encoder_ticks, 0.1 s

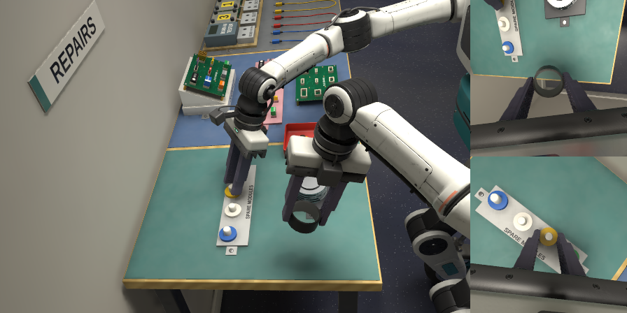R joints 84 -3 -79 43 -111 73 23, 672 30 34, 35 14 -93, 40 -92 1, 34. L joints 94 49 -78 105 -98 93 144, 520 230 133, 31 0 -95, -95 1 -31, 57. Torso joints 313. Camera 543 769 773, 11 -74 -66, -99 -1 -16
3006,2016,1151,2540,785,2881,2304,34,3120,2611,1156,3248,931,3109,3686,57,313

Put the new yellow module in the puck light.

3004,2014,1150,2537,783,2876,2304,34,3120,2611,1156,3248,931,3109,3686,47,313
